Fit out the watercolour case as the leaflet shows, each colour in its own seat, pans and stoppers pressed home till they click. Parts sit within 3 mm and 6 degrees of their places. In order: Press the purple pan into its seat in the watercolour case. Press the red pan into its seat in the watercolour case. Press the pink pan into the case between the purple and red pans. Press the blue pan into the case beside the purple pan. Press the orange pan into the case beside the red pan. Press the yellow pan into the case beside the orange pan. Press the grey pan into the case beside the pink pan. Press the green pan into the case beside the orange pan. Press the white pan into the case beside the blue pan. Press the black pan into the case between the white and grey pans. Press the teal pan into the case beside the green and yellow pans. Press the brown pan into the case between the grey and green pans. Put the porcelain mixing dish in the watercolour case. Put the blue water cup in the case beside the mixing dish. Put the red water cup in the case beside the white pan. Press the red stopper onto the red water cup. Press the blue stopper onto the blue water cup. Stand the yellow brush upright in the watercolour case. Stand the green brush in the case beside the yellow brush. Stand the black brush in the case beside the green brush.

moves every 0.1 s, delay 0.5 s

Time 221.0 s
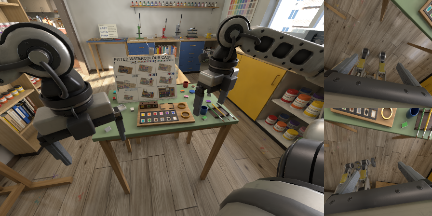C537 R542567331500600500585500553110e606532305 L463569293500600500585500553110e403518253 E468537

hold
R500497500 L500497500
R500490500e500491500 L500490500e500491500
R500482500e500482500 L500482500e500482500
R500476500e500477500 L500476500e500477500
R500474500e499477501 L500474500e500476500
R500476500e500477500 L500476500e500477500
R500481500e500478499 L500481500e500479500
R500487500e501483499 L500488500e499484500
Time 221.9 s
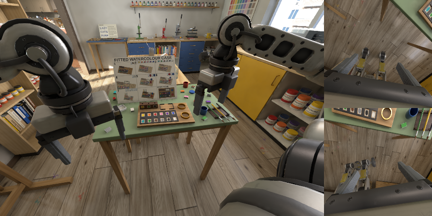C537 R542566331500600500585500553110e606533305 L463568293500600500585500553110e403519253 E468537

hold
hold
hold
hold
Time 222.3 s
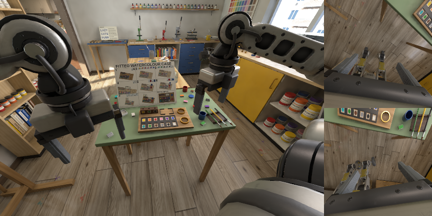C537 R542565331500600500585500553110e606532305 L463567293500600500585500553110e403518253 E468537

hold
B501500498
B504500491
B509500478
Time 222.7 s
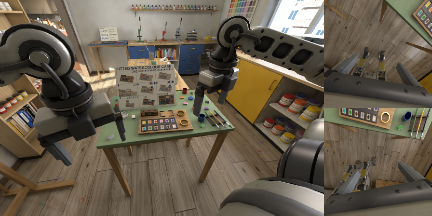C537 R542567331500600500585500553110e606532305 L463569293500600500585500553110e403518253 E468537

B514500465
R501501501 B519499453
L501500501 B523499443
R501500500 B527498435
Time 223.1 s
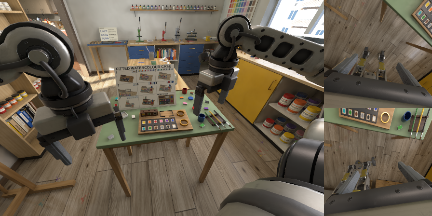C537 R542566331500600500585500553110e606532305 L463568293500600500585500553110e403518253 E468537

B530498429
B531498425
B531498422
B531498423
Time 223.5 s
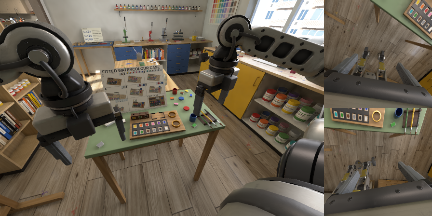C537 R542566331500600500585500553110e605532306 L463568293500600500585500553110e403518250 E468537

B530498426
B528498432
B525498439
B521499448
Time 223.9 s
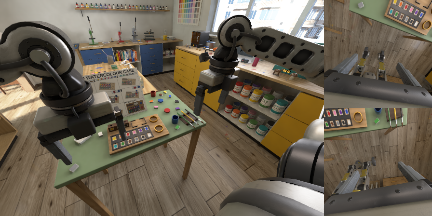C537 R542566331500600500585500553110e605532306 L463568293500600500585500553110e404518249 E468537

B517499458
B512500470
B507500484
R499500500 L499500499 B504500496
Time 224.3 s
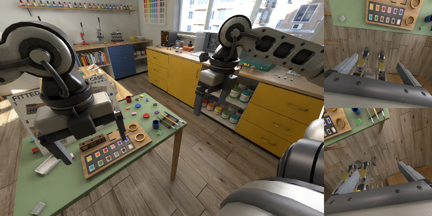C537 R542566331500600500585500553110e605532306 L463568293500600500585500553110e404518250 E468537

B511500504
R499500500 B524500510
B538500514
L498501503 B549501518
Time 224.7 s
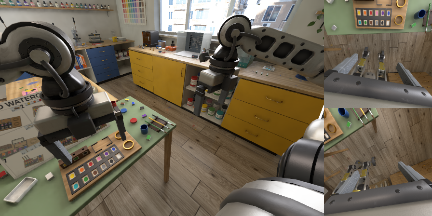C537 R542566331500600500585500553110e606532305 L463568293500600500585500553110e404518252 E468537

B557501521
B561501523
B563502524
L500500500 B562502524
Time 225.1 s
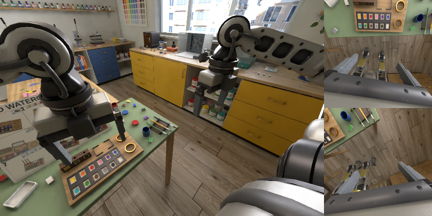C537 R542566331500600500585500553110e607532303 L463568293500600500585500553110e404518253 E468537

B557501522
B549501519
B540501515
B528500511
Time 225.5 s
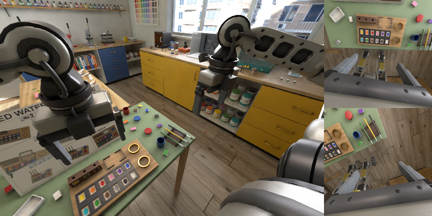C537 R542566331500600500585500553110e609532301 L463568293500600500585500553110e405518251 E468537

B514500506
hold
hold
hold
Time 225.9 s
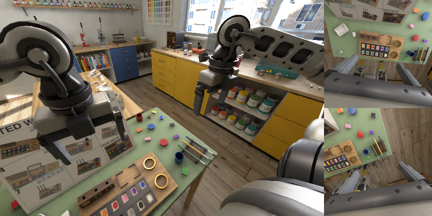C537 R542566331500600500585500553110e608531302 L463568293500600500585500553110e405518252 E468537

hold
hold
hold
hold
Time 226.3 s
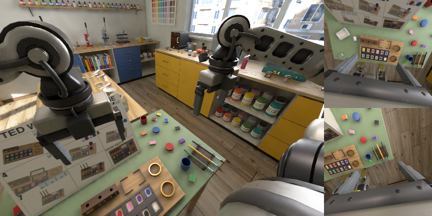C537 R542566331500600500585500553110e606531305 L463568293500600500585500553110e403518253 E468537

E509503
E533512
E566524
E599536
E623544
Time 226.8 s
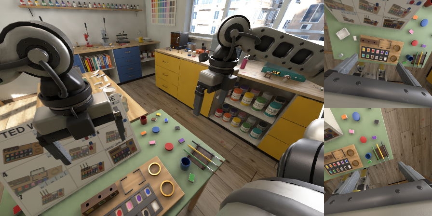C537 R542566331500600500585500553110e606532305 L463568293500600500585500553110e403518253 E468537

E633548
E628546
E608539
E575527
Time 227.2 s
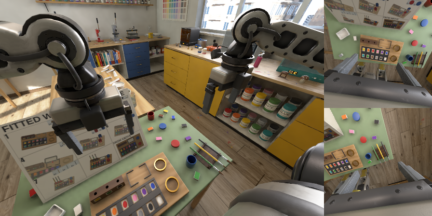C540 R553565326500600500590500543110e614531293 L471567297500600500590500543110e407517264 E474539

hold
hold
hold
hold
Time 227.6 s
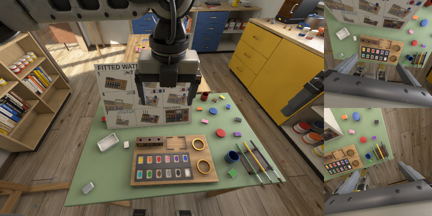C551 R595561287500600500600500491110e631527228 L510563305500600500600500490110e438513309 E505551

hold
hold
hold
R501511504500500500460 L490504503500499500460
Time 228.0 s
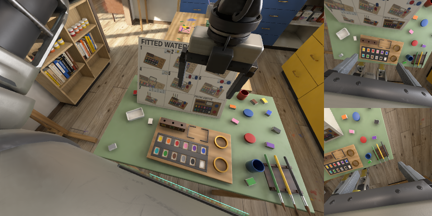C556 R607560262500600500594500466110e626525196 L529562301500600500594500466110e460511323 E520556

R503525509500501500460 L477509506499496499460
R505539515500501500460 L465515509497490498460
R506548519500502500472e504504511 L456518510494483497465
R507555520500503500500 L451520511492477495500
R507561522 L448521512492473494500
R507561523501502499500 L448522513491471495500
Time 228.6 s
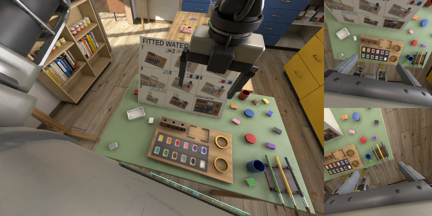C556 R607561262500600500594500465098e626525195 L528562301500600500594500465108e459511324 E520556

R507558522501503499500e503505530 L448522514491470495500e429519469
R507556521501503500500e502511531 L451522520491471494500e435517462
R507553520501503500500 L456522527491471494500e446517461
R506545517 L463522536491471495500e463513468
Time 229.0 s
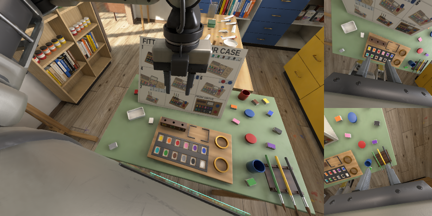C556 R610581269500600499593500462042e627526200 L510569305506600493599493488042e437518325 E520556

R504537513 L470523544491471495500e477508478
R503527508 L475522549491471494500
R501518504 L478521551491471494500
R500510501 L480521552492471494500
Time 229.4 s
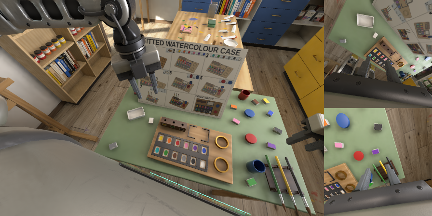C556 R613606278500600499591500459042e629527212 L489579312520597486594486532042e406527313 E520556

R500504501 L481522552492471495500
R500501500 L483527548492471495500
L485533542492473495500
R500500500 L490538530493477495500
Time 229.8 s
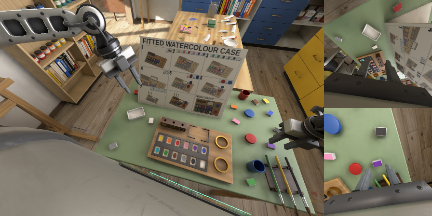C556 R615622284500600500590500457042e628531223 L475588330535592484569486571042e394532302 E520556

L495541518495483496500
L499539508498490498500
L500535503500495500500
L501526501500498500500
